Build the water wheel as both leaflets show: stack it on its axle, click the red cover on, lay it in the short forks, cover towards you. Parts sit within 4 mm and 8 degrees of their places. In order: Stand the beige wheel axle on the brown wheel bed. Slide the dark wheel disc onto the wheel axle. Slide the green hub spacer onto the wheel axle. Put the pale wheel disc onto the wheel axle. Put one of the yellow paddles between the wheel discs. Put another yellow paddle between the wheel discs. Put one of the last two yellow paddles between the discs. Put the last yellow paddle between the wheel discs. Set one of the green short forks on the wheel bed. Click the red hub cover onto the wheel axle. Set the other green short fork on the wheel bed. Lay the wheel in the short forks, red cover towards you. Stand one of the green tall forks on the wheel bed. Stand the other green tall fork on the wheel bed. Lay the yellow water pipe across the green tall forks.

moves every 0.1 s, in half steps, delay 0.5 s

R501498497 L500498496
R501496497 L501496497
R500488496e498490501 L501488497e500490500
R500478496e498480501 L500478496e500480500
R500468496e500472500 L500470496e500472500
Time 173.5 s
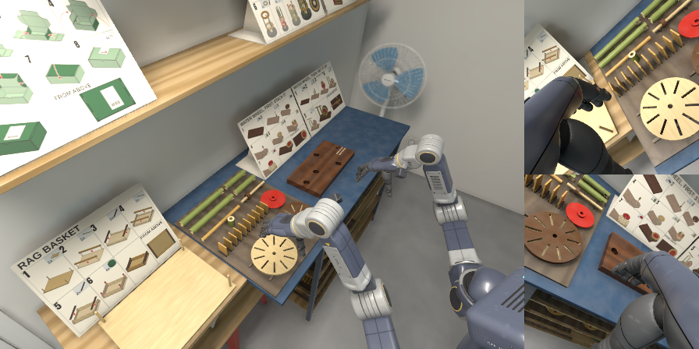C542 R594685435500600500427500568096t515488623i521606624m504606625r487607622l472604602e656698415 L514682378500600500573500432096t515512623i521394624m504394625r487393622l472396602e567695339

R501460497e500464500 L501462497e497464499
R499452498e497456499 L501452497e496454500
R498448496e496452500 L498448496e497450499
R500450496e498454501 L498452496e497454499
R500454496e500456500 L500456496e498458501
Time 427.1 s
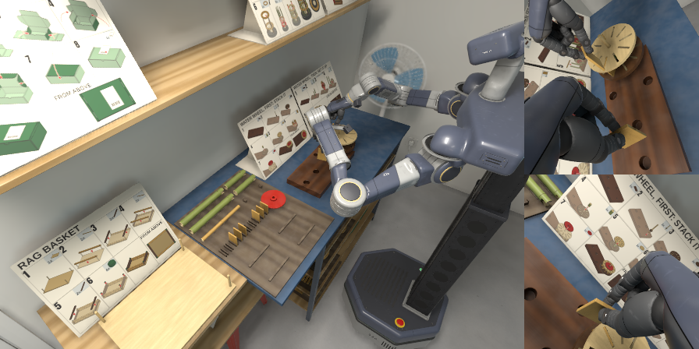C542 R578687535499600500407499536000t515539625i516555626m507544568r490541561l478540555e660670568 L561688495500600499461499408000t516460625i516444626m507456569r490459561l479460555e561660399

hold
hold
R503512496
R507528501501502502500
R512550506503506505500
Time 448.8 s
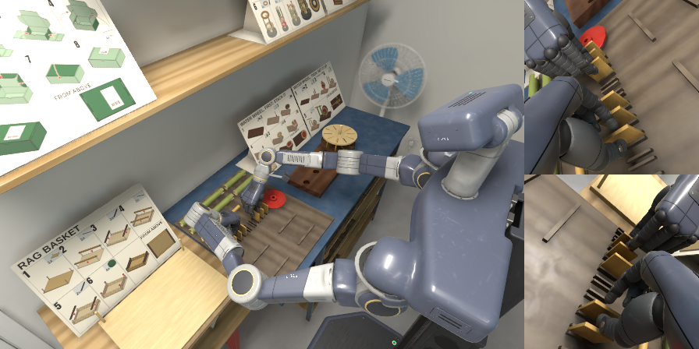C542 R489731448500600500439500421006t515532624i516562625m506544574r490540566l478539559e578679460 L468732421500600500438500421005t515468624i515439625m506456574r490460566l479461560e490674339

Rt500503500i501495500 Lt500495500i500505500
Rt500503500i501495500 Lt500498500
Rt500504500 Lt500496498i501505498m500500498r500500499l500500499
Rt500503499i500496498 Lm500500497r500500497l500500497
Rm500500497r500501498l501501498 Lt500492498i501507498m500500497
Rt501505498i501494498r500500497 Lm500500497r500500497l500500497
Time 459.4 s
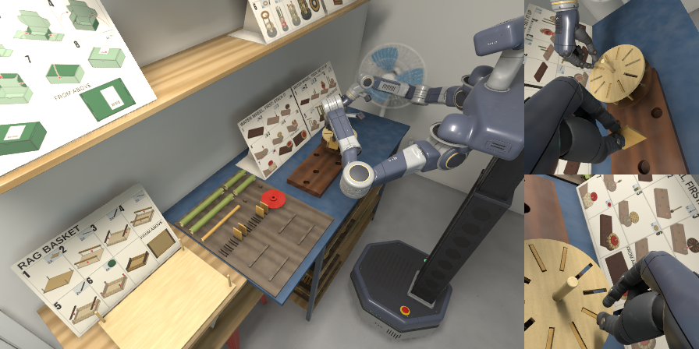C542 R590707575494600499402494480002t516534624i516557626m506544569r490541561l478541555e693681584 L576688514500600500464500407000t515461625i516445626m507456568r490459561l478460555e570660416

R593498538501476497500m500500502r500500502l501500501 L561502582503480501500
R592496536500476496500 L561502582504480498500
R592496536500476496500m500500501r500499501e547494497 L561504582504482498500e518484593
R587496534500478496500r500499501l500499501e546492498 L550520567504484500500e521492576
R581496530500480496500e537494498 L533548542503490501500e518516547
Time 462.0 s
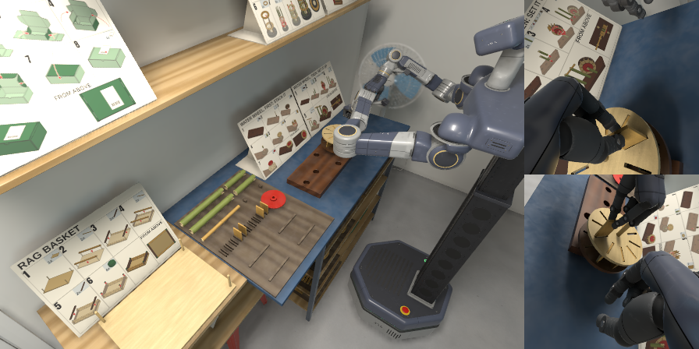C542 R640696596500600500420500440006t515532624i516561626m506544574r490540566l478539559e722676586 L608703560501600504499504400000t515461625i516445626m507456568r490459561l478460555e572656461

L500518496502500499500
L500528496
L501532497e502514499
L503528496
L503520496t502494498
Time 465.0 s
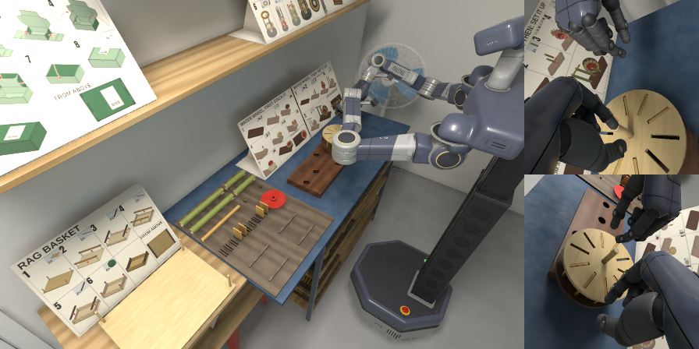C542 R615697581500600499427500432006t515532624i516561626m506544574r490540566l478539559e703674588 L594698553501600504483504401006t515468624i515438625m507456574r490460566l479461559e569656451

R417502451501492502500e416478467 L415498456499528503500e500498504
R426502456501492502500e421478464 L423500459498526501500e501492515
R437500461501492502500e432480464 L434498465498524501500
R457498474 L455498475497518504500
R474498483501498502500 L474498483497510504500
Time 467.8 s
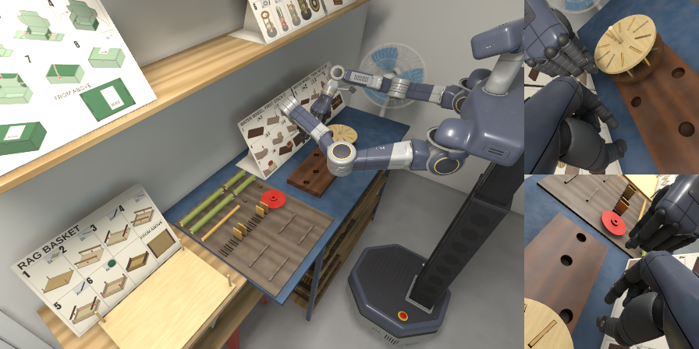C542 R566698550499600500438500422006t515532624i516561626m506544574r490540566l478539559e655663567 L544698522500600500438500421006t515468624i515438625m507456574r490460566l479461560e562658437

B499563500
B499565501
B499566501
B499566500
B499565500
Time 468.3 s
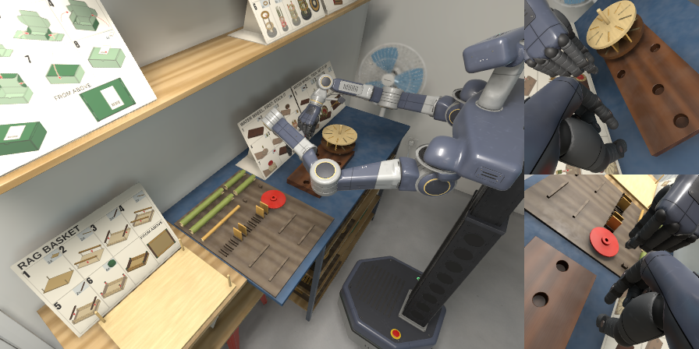C542 R549698527500600500438500421006t515532624i516561626m506544574r490540566l478539559e638663545 L527698500500600500438500421006t515468624i515438625m507456574r490460566l479461560e545658414

L504498500 B499563501
B499561501
B499558500
B499554500
B499550500
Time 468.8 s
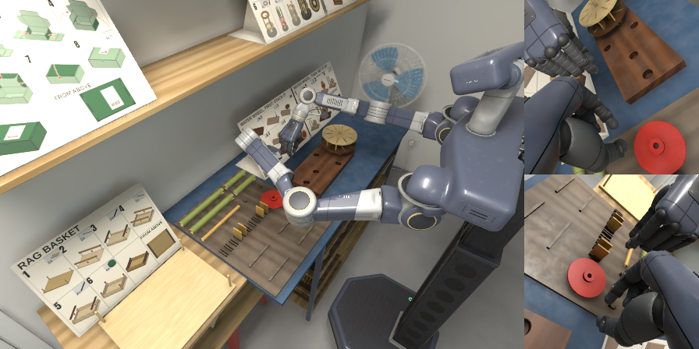C542 R527698498500600500438500421006t515532624i516561626m506544574r490540566l478539559e615663516 L505698470500600500438500421006t515468624i515438625m507456574r490460566l479461560e523658385

B499544500
B500538500
B500532500
B499526500
B499519500
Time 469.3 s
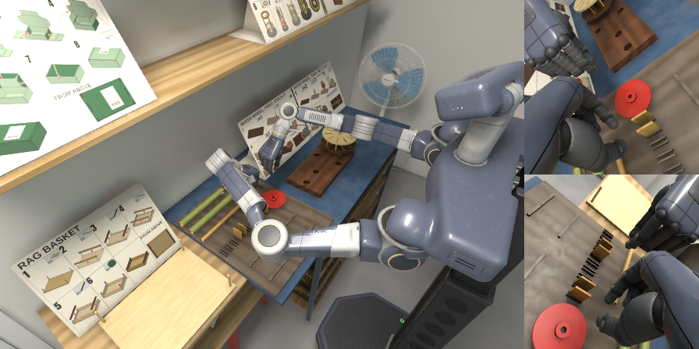C542 R506698471500600501438500421006t515532624i516561626m506544574r490540566l478539559e595663489 L484698443500600500438500421006t515468624i515438625m507456574r490460566l479461560e503658358

B500512500
hold
hold
hold
hold
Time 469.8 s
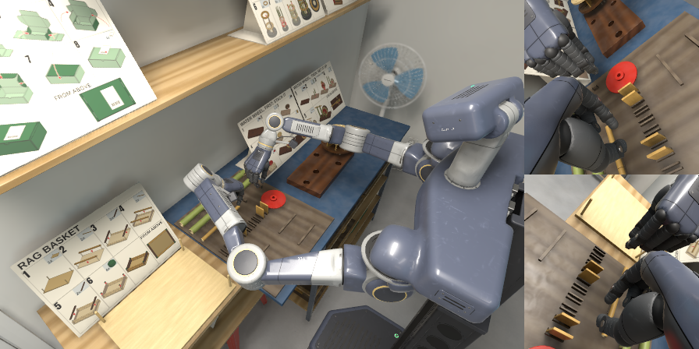C542 R494698454500600501438500421006t515532624i516561626m506544574r490540566l478539559e583663473 L472698427500600500438500421006t515468624i515438625m507456574r490460566l479461560e490658342

hold
hold
hold
hold
hold
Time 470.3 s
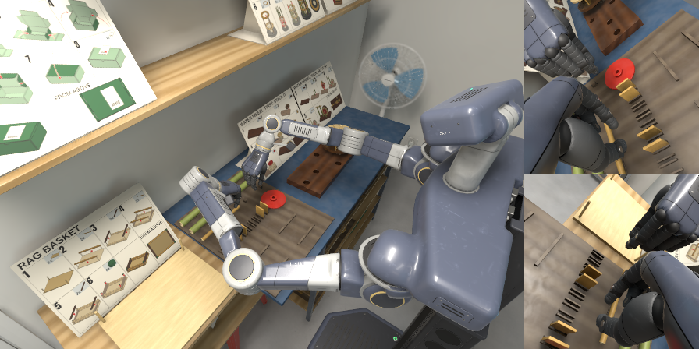C542 R493698453500600500438500421006t515532624i516561626m506544574r490540566l478539559e581663471 L471698425500600500438500421006t515468624i515438625m507456574r490460566l479461560e489658340

R504512500 L504512500
R504528500 L504528500
R504554503 L505552502
R505576506 L505574506
R507584506 L505584506e510538513
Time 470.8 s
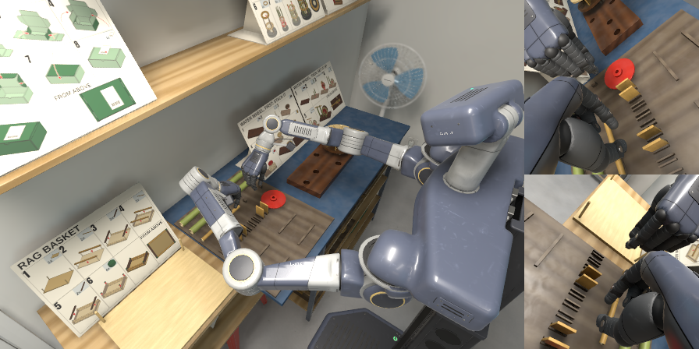C542 R492698452500600500438500421006t515532624i516561626m506544574r490540566l478539559e581663470 L471698424500600500438500421006t515468624i515438625m507456574r490460566l479461560e489658340

R507580506 L507580506e509532514
R506560504 L508560503
R504536500 L505536502
R504514498 L504514498
R504502498 L504502498
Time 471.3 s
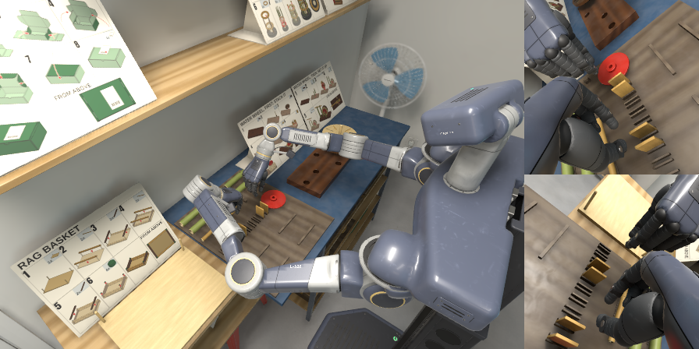C542 R493709453500600500438500421006t515532624i516561626m506544574r490540566l478539559e582669469 L471709425500600500438500421006t515468624i515438625m507456574r490460566l479461560e490664341

hold
hold
hold
R502508499 L502506499
R504516498 L502516499
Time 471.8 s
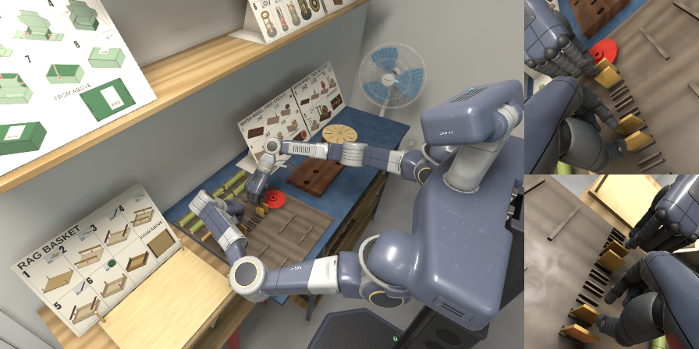C542 R493724454500600500438500421006t515532624i516561626m506544574r490540566l478539559e583676468 L472724427500600500438500421006t515468624i515438625m507456574r490460566l479461560e492670342

R504524498499500498500 L504524498
R502528499 L502528499
R501526497e492502493 L502526499
R502518499 L504518498
R504508498 L503508496
hold
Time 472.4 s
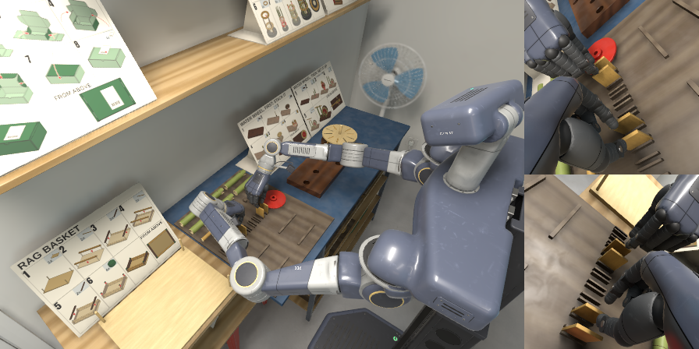C542 R494726454500600500438500421006t515532624i516561626m506544574r490540566l478539559e583677467 L472726427500600500438500421006t515468624i515438625m507456574r490460566l479461560e492671342

hold
Rt500505500i500495500 Lt500496500i500503500
Ri501494500 Lt500495500i501504500
Rt500505500i501494500 Li501504500
Rt500505500i501494500 Lt500496500i501504500
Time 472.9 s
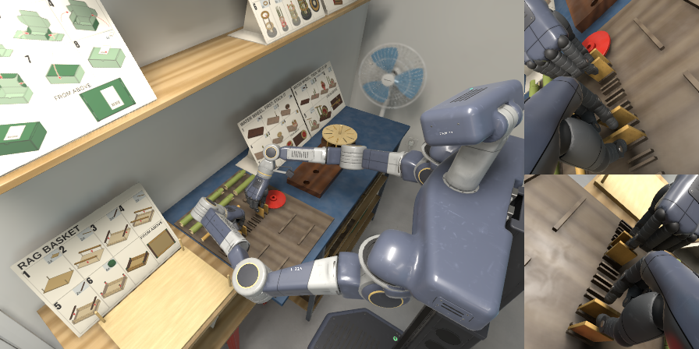C542 R493732454501600500438500421006t515532624i516561626m506544574r490540566l478539559e583678466 L472732426500600500438500421006t515468624i515438625m507456574r490460566l479461560e493674343

Rt500505500i501494500 Lt500496500i500504500
Rt500502499i500496499 Lt500496500i500504500
Rt501504498i501494498m500500498r500500498l501500499 Lt500499500i500501500
Rm500500497r500500497l501500498 Lt500496498i500504498m500500499r500499499l500500499
Rt501507498i501493498m500500497l501500497 Lm500500497r500500498l500500497
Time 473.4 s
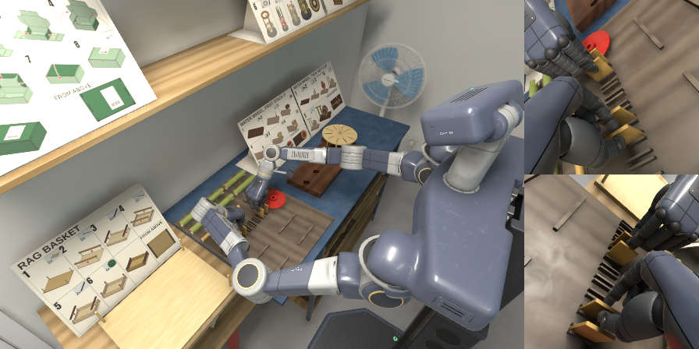C542 R493732454501600500438500421000t515537625i516556626m506544574r490540566l478539559e583678466 L472732426500600500438500421000t515464624i516442625m507456574r490460566l479461560e493674343

Rm500500497r500500497 Lt500494499i501506499r500500497
Li501505499m500500497l501500497
Lm500500497r499499498l501499498
Rm500500499r500501499l500501499 Lt501495498
R502496499 L502498499
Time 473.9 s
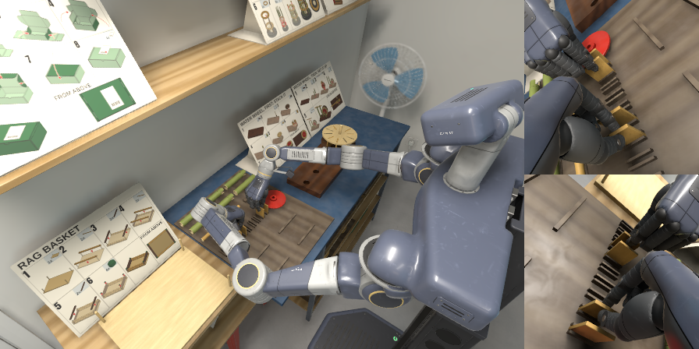C542 R493732454500600500438500421000t515537624i517554626m506544572r490540564l479539558e583678466 L472732426500600500438500421000t515461625i516444626m507456574r490460565l479461559e493674343

R502486499 L503486501
R504476498 L504472500
R504462500 L504456498
R504448500 L503440496e488468499
R504428498 L506420495e487460491
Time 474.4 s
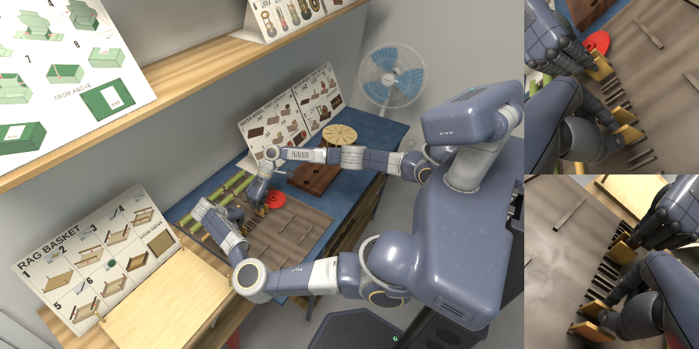C542 R493732454500600500438500421000t515538625i516554626m506544569r490540562l479540556e583678466 L472732426500600500438500421000t515460625i516444626m507456569r490459562l479460555e493674343

R507416497500504500500 L513406485500496500500e485460478
R520416491500514500500 L528410467500490500500
R533426482500524500500e540486532 L541422447500484500500
R542442478500530500500e549494532 L551432436500480500500
R545454479498532501500e549498528 L554438432499478498500
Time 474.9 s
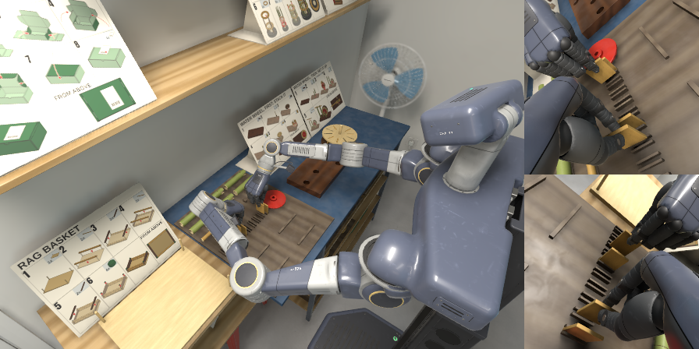C542 R494724454500600500438500421000t515538624i516554626m506544569r490541561l479540555e583675468 L472723426500600500438500421000t515461624i516445626m507456569r490459562l479460555e491670341

R545460479497534499500 L551444436499480498500
R543460479499534498500 L547452445499482498500
R543460479500534500500 L534466460499488498500
R543460479500532500500 L519478475499492498500e505488473
R540464481499530498500 L510490489
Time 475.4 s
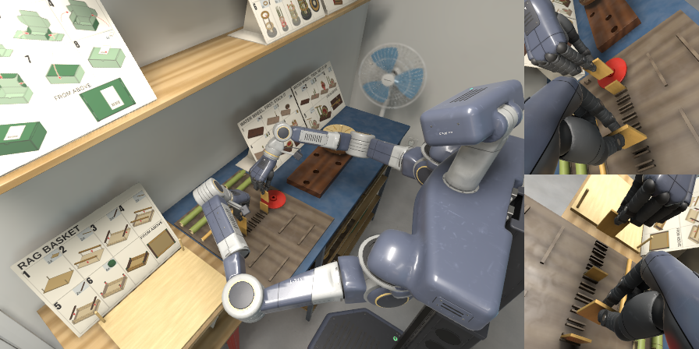C542 R500703451500600500426500432000t515538624i516554626m506544569r490541561l479540555e592670475 L480700416499600500448500415000t515461624i516445626m507456569r490459562l479460555e489663324

R534470484499528498500
R526478490499520498500
R516486492500510500500
R509492496500504500500
hold
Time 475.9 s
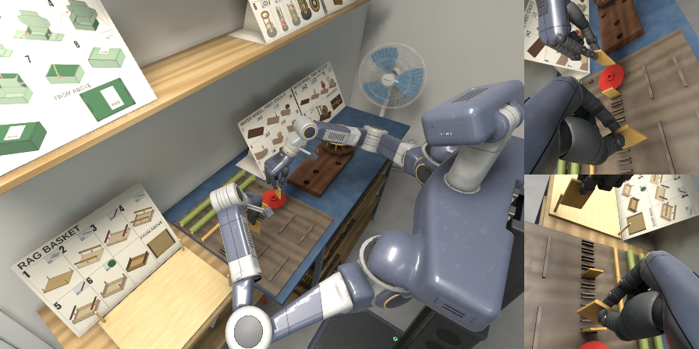C542 R512692445500600500409500459000t515538624i516554626m506544569r490541561l479540555e603668481 L491689403500600500461500408000t515461624i516445626m507456569r490459562l479460555e492660308

hold
hold
B500498500
B500493500
B500485500
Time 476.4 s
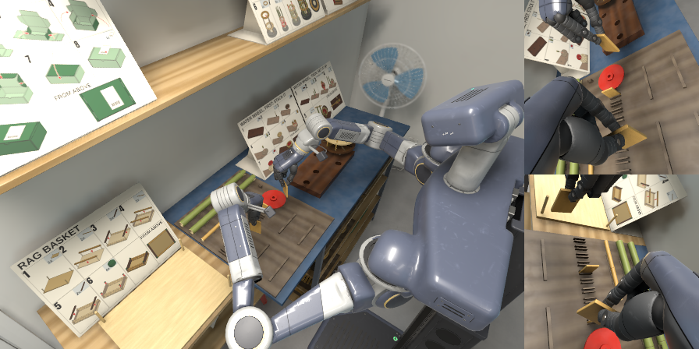C542 R517687443500600500403500475000t515538624i516554626m506544569r490541561l479540555e606666483 L491688402500600500461500408000t515461624i516445626m507456569r490459562l479460555e492659307

B500477500
B500469500
L507496506 B500462500
B501455500
B501450500
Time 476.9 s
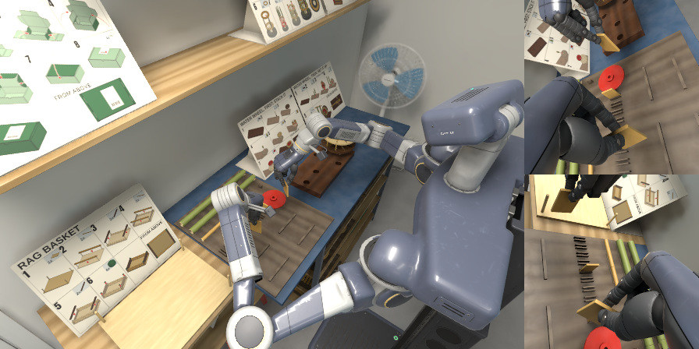C542 R518687444501600500403501474000t515538624i516554626m506544569r490541561l479540555e607666484 L492688403501600500461500408000t515461624i516445626m507456569r490459562l479460555e492659308

B500445500
B500441500
B500437500
B500434500
B501432500
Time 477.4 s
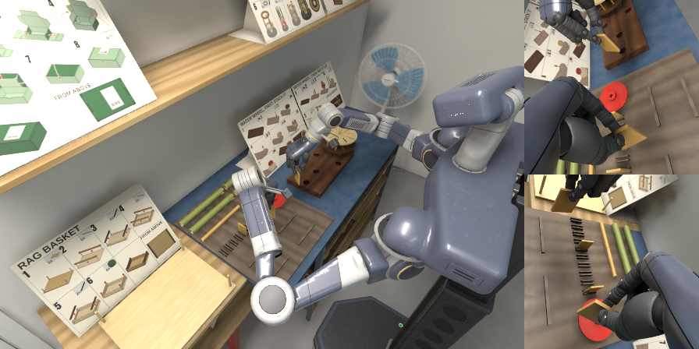C542 R531687460500600500403500474000t515538624i516554626m506544569r490541561l479540555e618666499 L505688420500600500461500408000t515461624i516445626m507456569r490459562l479460555e504659323

B501431500
B501432500
B500433500
B500435500
L503498496501500502500 B500437501
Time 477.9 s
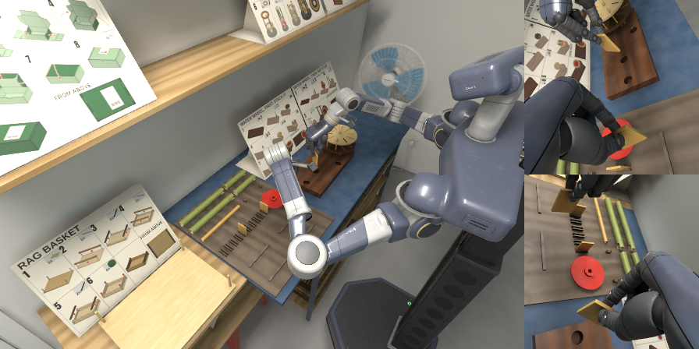C542 R552687488500600500403500474000t515538624i516554626m506544569r490541561l479540555e639666525 L526688448500600500461500408000t515461624i516445626m507456569r490459562l479460555e524659350

Rt500506499 B501441500
B501446500
B500451500
B500457500
B500464500
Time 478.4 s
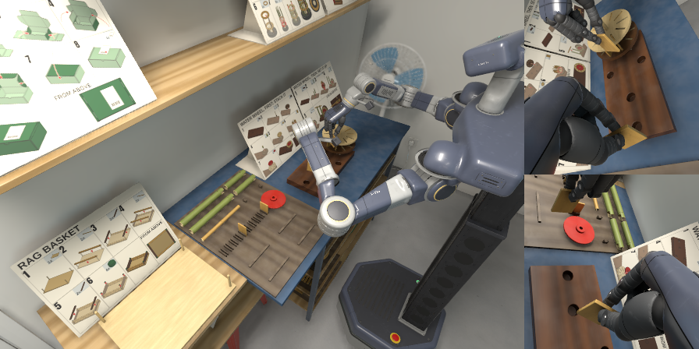C542 R575687518500600499403500474000t515538624i516554626m506544569r490541561l479540555e662666555 L549688478500600500461500408000t515461624i516445626m507456569r490459562l479460555e547659380

B500471500
B500478500
B500486500
B500494500
hold
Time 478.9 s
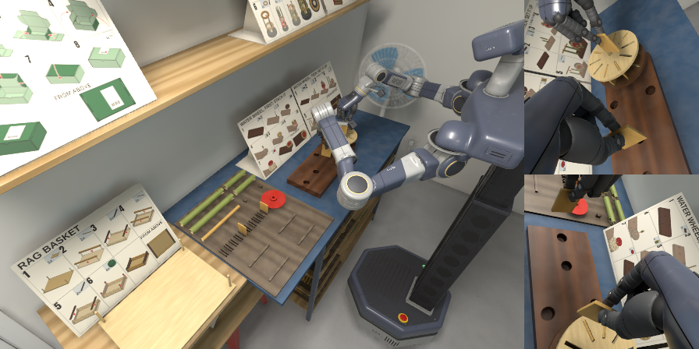C542 R592687541500600499403500474000t515538625i516554626m506544569r490541561l479540555e680666579 L566688500499600500461500408000t515461624i516445626m507456569r490459562l479460555e565659403

hold
hold
hold
hold
R505512502500502500500
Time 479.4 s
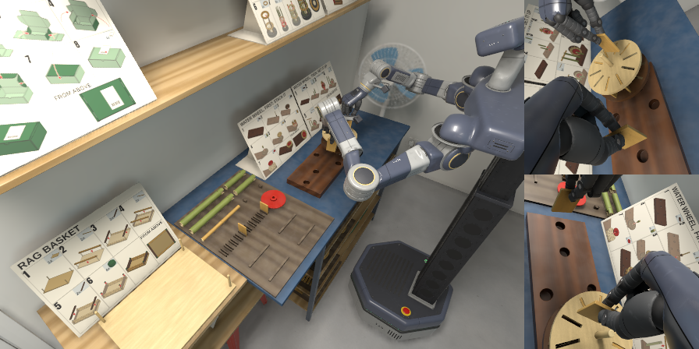C542 R598687547500600499403500474000t515538625i516554626m506544569r490541561l479540555e686666587 L571688507499600500461500408000t515461624i516445626m507456569r490459562l479460555e572659411

R503528501498504501500
R503550501499506503500
R505564502499508503500
R505554502499508503500
R504534503499506503500
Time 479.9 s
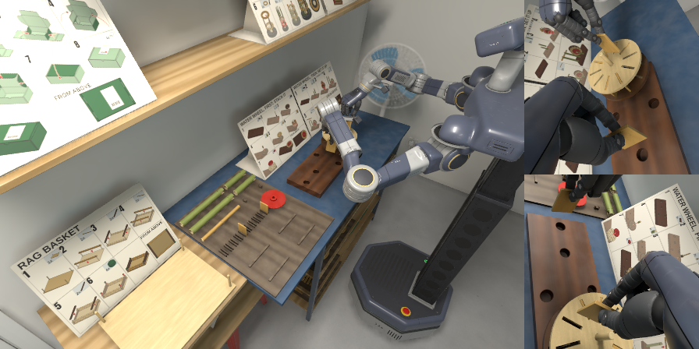C542 R597687547500600500403500474000t515538625i516554626m506544569r490541561l479540555e686666587 L571688507500600500461500408000t515461624i516445626m507456569r490459562l479460555e572659411

R503516501e509506500
hold
hold
hold
R501506497
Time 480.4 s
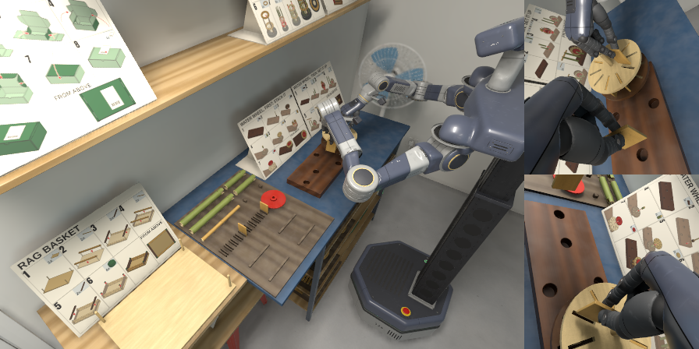C542 R598701547499600498402498481000t515538625i516554626m506544569r490541561l479540555e691675585 L571688507500600500461500408000t515461624i516445626m507456569r490459562l479460555e572659411

R500512496500502500500
R500512496
R501508497
hold
hold
hold
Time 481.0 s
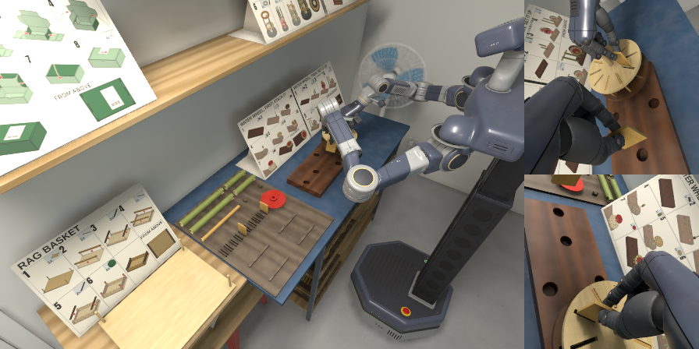C542 R598703547498600498402498481000t515538625i516554626m506544569r490541561l479540555e692676585 L571688507500600500461500408000t515461624i516445626m507456569r490459562l479460555e572659411

R503508501
R504518500
R504528498
R502532499t502507498i501494498
R502528499
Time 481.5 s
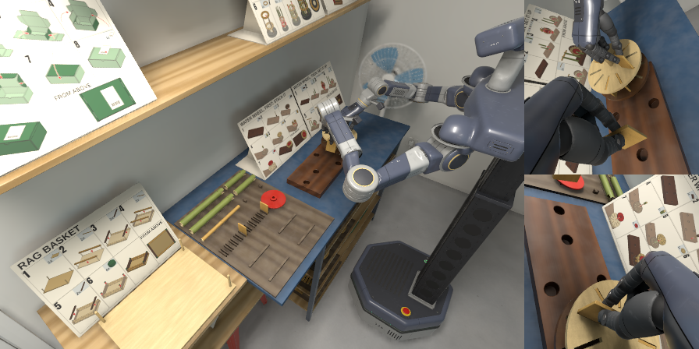C542 R597705547498600498402498482000t515538625i516554626m506544569r490541561l479540555e692677585 L571688507500600500461500408000t515461624i516445626m507456569r490459562l479460555e572659411

R502520499
R501510497
R502502499501500502500
hold
hold
